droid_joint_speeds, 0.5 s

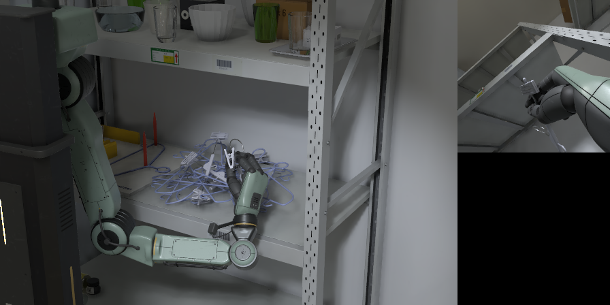R joints 73 8 82 143 -93 -33, 344 -311 222, 53 74 42, 24 -60 76, 0, tips 19 55 146, 30 62 150, 6 59 148, -14 52 67. Torso joints 497. Base. Camera -1274 -1101 901, 84 41 -35, 44 -90 -1

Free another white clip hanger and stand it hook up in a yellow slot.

[-0.04, 0.06, -0.50, 0.35, -0.28, -0.07, 1.00, 0.000, 0.000, 0.000, 0.000, 0.000, 0.000, 0.000, 0.000, 0.000, 0.000, 0.000, 0.000, 0.000, 0.000, 0.000, 0.000]
